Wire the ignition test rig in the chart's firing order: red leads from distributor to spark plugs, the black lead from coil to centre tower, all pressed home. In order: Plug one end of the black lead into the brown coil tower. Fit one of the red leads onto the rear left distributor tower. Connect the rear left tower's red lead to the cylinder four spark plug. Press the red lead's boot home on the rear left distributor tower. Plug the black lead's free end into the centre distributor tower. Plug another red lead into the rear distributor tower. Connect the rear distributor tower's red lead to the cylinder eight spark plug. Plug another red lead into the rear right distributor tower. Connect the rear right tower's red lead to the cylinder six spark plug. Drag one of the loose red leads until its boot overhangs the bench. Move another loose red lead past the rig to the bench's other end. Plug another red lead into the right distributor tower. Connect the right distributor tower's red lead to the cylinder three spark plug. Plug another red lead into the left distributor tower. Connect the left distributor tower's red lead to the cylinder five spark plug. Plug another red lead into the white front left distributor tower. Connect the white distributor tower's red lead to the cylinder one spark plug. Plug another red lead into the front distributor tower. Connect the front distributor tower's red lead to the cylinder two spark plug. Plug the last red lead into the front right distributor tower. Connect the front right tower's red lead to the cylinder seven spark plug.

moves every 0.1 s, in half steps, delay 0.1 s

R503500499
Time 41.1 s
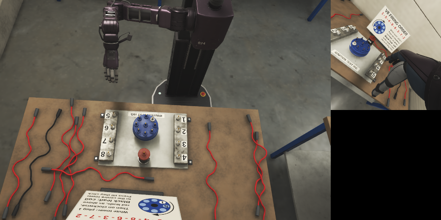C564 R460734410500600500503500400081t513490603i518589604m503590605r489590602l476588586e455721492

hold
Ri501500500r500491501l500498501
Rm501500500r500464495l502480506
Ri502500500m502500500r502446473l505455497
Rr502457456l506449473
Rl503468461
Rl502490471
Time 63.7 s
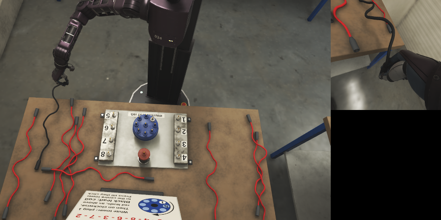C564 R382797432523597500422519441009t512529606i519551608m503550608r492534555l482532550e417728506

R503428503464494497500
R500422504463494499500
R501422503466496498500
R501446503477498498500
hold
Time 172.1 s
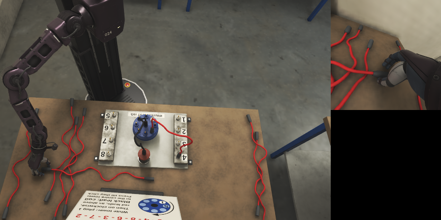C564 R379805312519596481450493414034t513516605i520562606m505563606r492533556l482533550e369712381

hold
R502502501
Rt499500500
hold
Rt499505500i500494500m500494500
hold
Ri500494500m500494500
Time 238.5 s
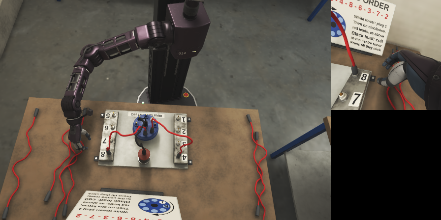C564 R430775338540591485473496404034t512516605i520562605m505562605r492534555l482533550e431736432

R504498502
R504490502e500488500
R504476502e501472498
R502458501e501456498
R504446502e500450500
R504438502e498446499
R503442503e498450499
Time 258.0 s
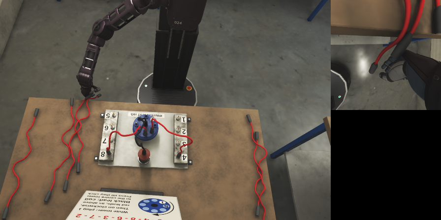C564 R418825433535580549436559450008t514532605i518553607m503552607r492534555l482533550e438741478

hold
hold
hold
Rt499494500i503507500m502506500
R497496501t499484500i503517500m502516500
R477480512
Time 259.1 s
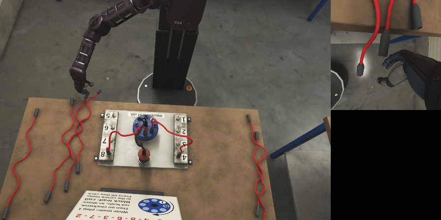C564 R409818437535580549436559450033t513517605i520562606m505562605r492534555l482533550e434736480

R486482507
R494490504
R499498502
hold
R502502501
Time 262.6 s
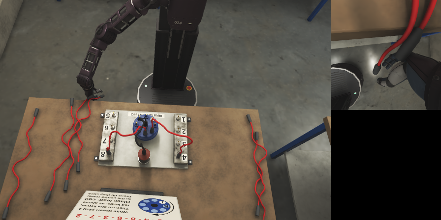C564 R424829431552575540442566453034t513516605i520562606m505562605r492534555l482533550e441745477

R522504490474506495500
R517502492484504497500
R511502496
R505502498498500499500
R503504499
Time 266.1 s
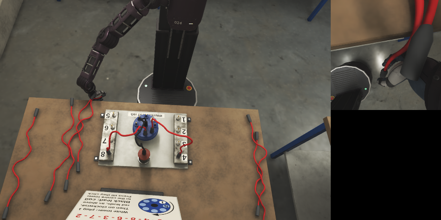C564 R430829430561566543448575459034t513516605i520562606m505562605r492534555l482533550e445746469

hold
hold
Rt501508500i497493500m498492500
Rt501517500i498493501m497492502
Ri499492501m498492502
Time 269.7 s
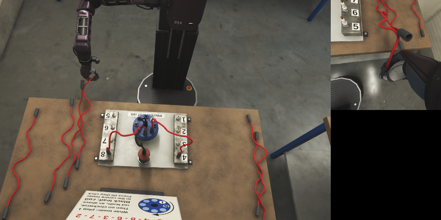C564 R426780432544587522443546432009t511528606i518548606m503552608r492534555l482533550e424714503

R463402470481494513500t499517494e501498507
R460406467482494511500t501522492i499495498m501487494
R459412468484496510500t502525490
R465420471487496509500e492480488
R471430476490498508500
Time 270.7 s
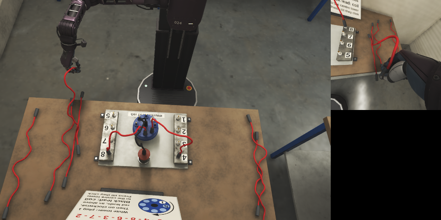C564 R412749421531595506442524422009t509530605i518549606m504553609r492534555l482533550e423710503

hold
R503500499
hold
hold
hold
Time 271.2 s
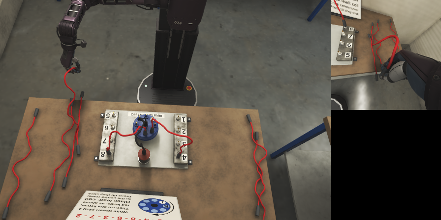C564 R412749421531595506442524422009t509530605i518549606m504553609r492534555l482533550e423710503

hold
R487476494495500502500
R470452489492502503500
R454430481488504503500
R445420477485506504500
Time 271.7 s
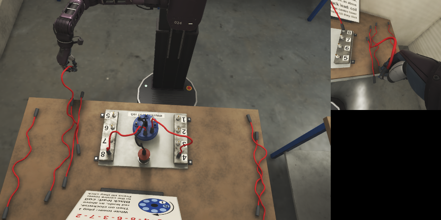C564 R408744420531595503441521422009t509530605i518549606m504553609r492534555l482533550e423710502

R441412475481506507500
R440408473480506506500
R443410472480506506500
R443412472481506507500
R450420475484506506500t499505499
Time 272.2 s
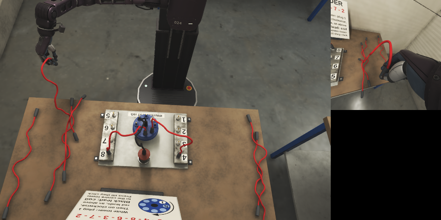C564 R391720412526595485437505423009t509530605i518550607m504554609r492534555l482533550e421702493

R459432479488504503500t501508498
R475456487492502503500t502512497
R490478493t504519495i499495498
R499494497t505526492m500488494
R501498498t506531489
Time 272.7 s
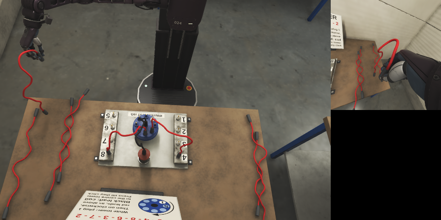C564 R385710408524595479435500424010t510527606i518548606m504551608r492534555l482533550e421696489

hold
R502500501
hold
hold
hold
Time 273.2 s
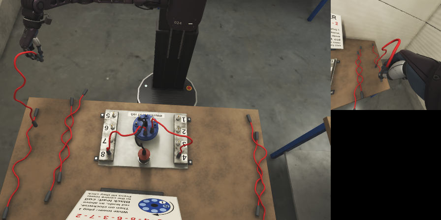C564 R384711408524595479435500424008t516532606i518553607m502552608r492534555l482533550e421696488

hold
hold
hold
hold
hold
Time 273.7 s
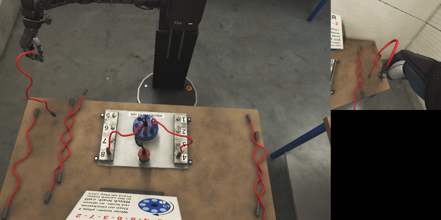C564 R384711408524595479435499424008t517532606i518554607m502552608r492534555l482533550e421696489

hold
hold
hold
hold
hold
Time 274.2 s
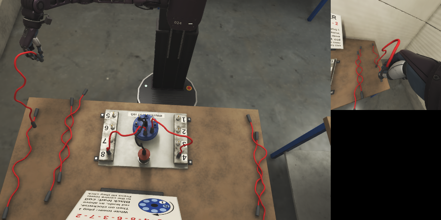C564 R384711408524595479435500424008t517532606i517554607m502552608r492534555l482533550e421696489

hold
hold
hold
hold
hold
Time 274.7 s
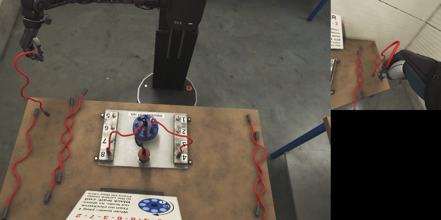C564 R384711408524595479435500424008t518533606i517554607m502552608r492534555l482533550e421696489

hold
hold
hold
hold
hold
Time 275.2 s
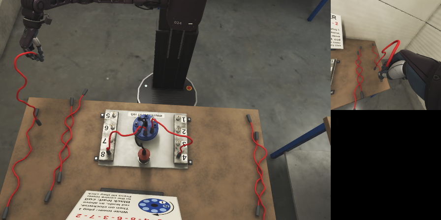C564 R384711408524595479435500424007t518533606i517554607m502552608r492534555l482533550e421696488

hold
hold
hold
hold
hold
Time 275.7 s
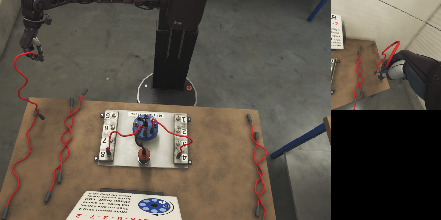C564 R384711408524595479435500424007t518533606i517554607m502552608r492534555l482533550e421696489

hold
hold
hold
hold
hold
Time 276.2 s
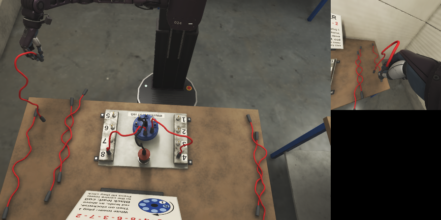C564 R384711408524595479435500424007t518533606i517554607m502552608r492534555l482533550e421696489

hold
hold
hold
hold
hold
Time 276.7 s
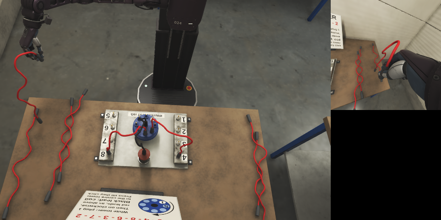C564 R384711408524595479435500424007t518533606i517554607m502552608r492534555l482533550e421696489

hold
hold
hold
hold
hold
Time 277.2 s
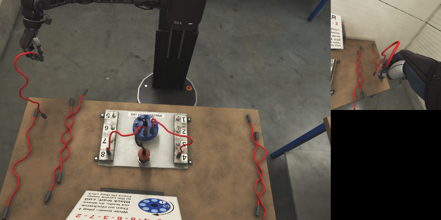C564 R384711408524595479435500424007t518533606i517554607m502552608r492534555l482533550e421696489

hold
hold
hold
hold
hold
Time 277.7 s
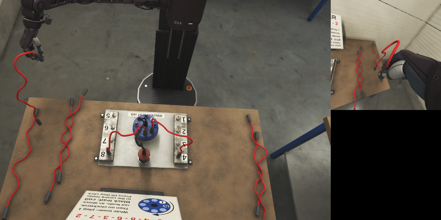C564 R384711408524595479435500424007t518533606i517554607m502552608r492534555l482533550e421696488

R503498497512492499500
R502498495524482495500
R503498493532476492500
R503498493530476492500
R503496497518484495500
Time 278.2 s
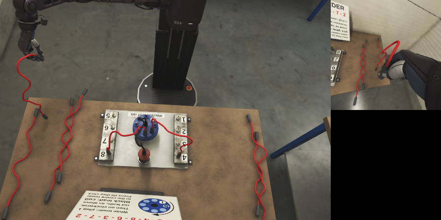C564 R385711408529596497445515418007t518533606i517554607m502552608r492534555l482533550e422688481

R502496501
hold
hold
hold
hold
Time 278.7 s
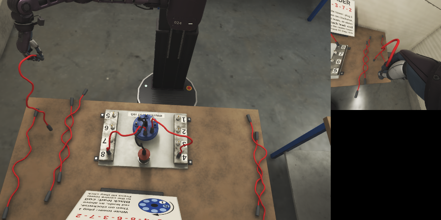C564 R384710408531595504449520416007t518533606i517554607m502552608r492534555l482533550e423683475

hold
hold
Re500490500
hold
Re503482503
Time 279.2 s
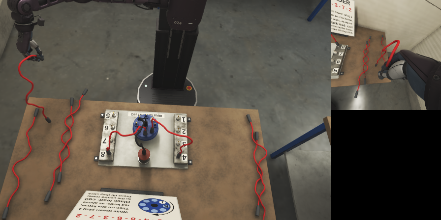C564 R384711408531595504449520416007t518533606i517554607m502552608r492534555l482533550e423682476

hold
Re504478502
Re504476500
Re506472501
Re505476498
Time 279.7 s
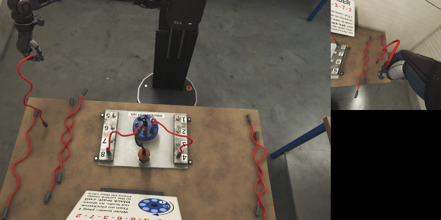C564 R384711408531595504449520416007t518533606i517554607m502552608r492534555l482533550e424676477

hold
Re503488497
hold
hold
hold
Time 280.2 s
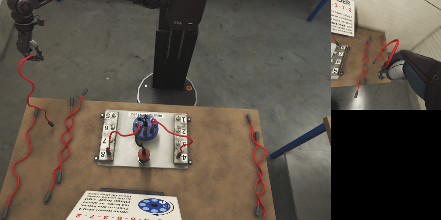C564 R384710408531595504449520416007t518533606i517554607m502552608r492534555l482533550e425673476

hold
hold
hold
B501500500
B510500500
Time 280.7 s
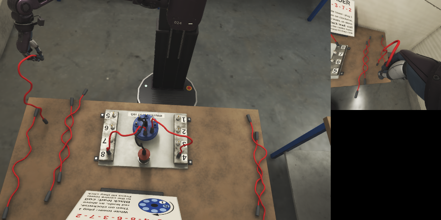C564 R384710408531595504449520416007t518533606i517554607m502552608r492534555l482533550e425673476

B524500500
B535500500
B536500500
B526500500
hold
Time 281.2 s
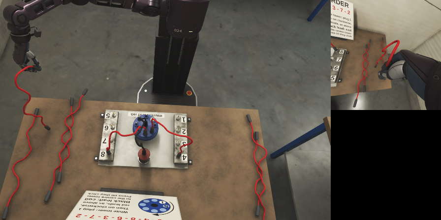C564 R384711393531595504449520416007t518533606i517554607m502552608r492534555l482533550e425673464

hold
hold
hold
hold
hold
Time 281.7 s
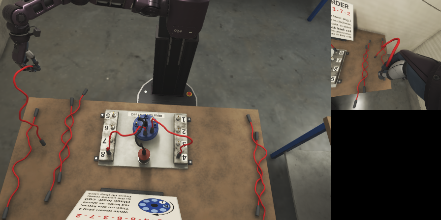C564 R384710394531595504449520416007t518533606i517554607m502552608r492534555l482533550e425673462

hold
hold
hold
hold
hold
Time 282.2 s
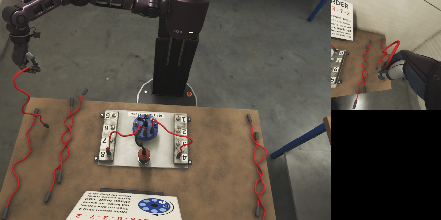C564 R384710393531595504449520416007t518533606i517554607m502552608r492534555l482533550e425673462

hold
hold
hold
hold
hold
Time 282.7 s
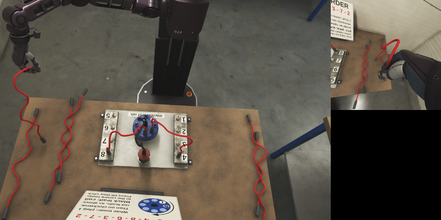C564 R384710393531595504449520416007t518533606i517554607m502552608r492534555l482533550e425673462

R529474500501488498500
R554454498501478494500
R584456494499470493500e506470516
R599480494500466491500e508468526
R605510497500466491500e501482531
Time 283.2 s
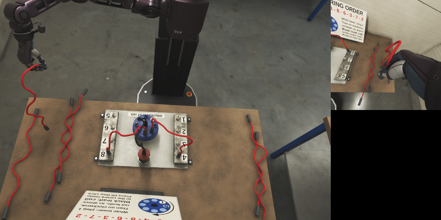C564 R398704392533594510467522408007t519533606i517554607m502552608r492534555l482533550e426668465

R595536499500470491500e493508530
R573564503499480493500e487532534
R552584511
R552586521
R565580532
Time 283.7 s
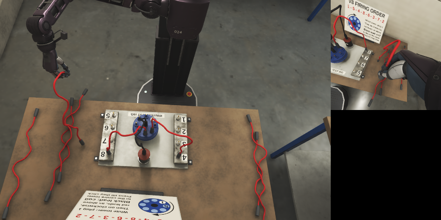C564 R414717394536592515481523405007t519533606i517554607m502552608r492534555l482533550e424672471

R575568538
R578564542
R578560542
R574556540
R567548537
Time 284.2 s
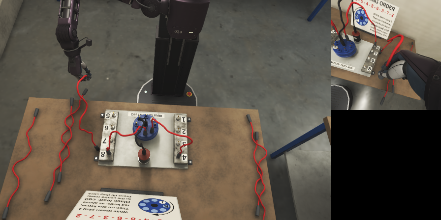C564 R432734403536592515481523404007t519533605i517554607m502552608r492534555l482533550e425669482

R558538531
R539524520
R520512509
R508506501
R503504499
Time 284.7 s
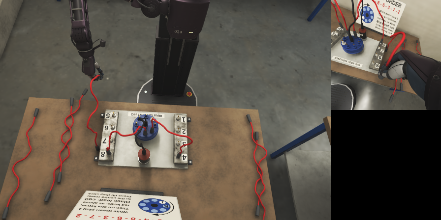C564 R442742409536592515481523404007t519533605i517554607m502552608r492534555l482533550e427665484

hold
hold
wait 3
R503500497
hold
hold
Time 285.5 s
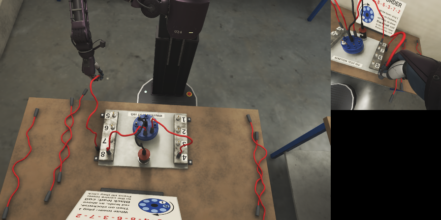C564 R442742409536592515481523404007t519533605i517554607m502552608r492534555l482533550e427665484

hold
hold
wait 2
R529512498498498499500e502492486
R556528497498496499500e502490466
R580542488496492500500e498498451
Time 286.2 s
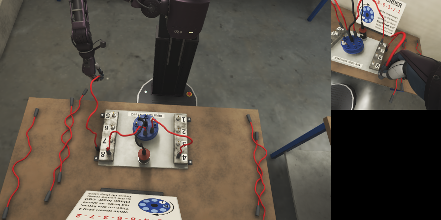C564 R445744409536592514482522404007t519533605i517554607m502552608r492534555l482533550e427664481

R588544472492486499500e490522440
R577540441488482497500
R558532416486480496500
R532520420488486497500
R517510438490490498500
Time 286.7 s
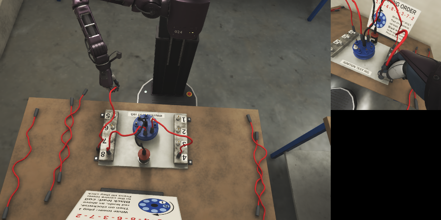C564 R461752399536592513494516402007t519533605i517554607m502551608r492534555l482533550e423676470

R505502454491494500500e499682513
R504504458492494499500
R508502453492492499500
R513508431489488500500
R516510406487484499500
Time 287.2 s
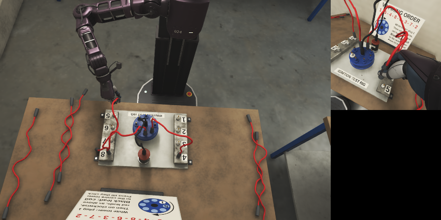C564 R463754384537593509502509400007t519533605i517554607m502551608r492534555l482533550e425717465

R529512392486482498500
R544512393485484500500
R570514418488488501500
R589516448491494500500
R590522475496498500500
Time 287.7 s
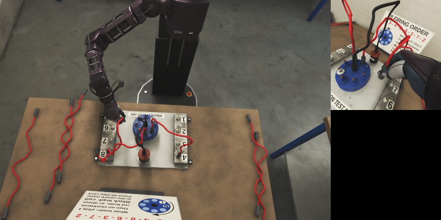C564 R472757362537593505515499401007t520533605i517554607m502551607r492534555l482533550e436731446

R577530489
R552526497
R526518501
R508508501
R502504501
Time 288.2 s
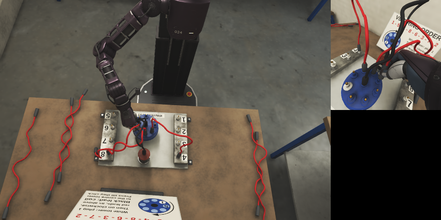C564 R488763358537593503516497401006t520534605i517554607m502551607r492534555l482533550e444738441

hold
hold
hold
hold
hold
R501498503
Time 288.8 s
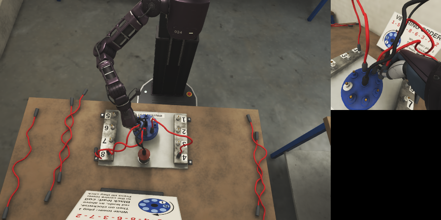C564 R488764358537593503516497401006t520534605i517554607m502551607r492534555l482533550e444738441

hold
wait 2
R502512505488498497500
R500524509476498494500
R500530511472500494500
R500524509476500496500
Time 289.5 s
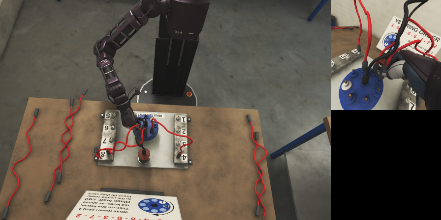C564 R488767359539592495516487402006t520534605i517554607m502551607r492534555l482533550e443740445

R502518505484500497500
R503516503
R503514503
R504508502500500500500
hold
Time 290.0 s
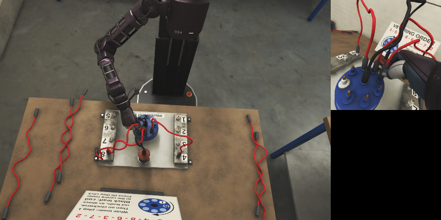C564 R488770359541590485516477404006t520534605i517554607m502551607r492534555l482533550e443743450

R502506501
hold
hold
hold
hold
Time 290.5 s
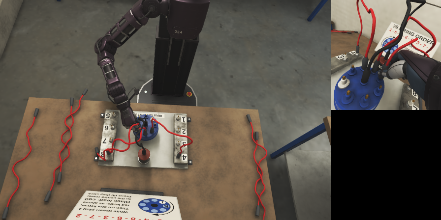C564 R488771359541590485516476404006t520534605i517554607m502551607r492534555l482533550e443743450

hold
R483476503
R460452506
R438448507
R430464510
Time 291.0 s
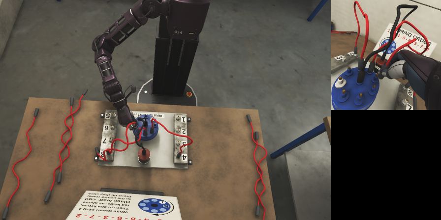C564 R482765359541590485516477404006t521535605i517555607m502551607r492534555l482533550e441740451

R434478510
R450484508
R469490506
R486496502
hold
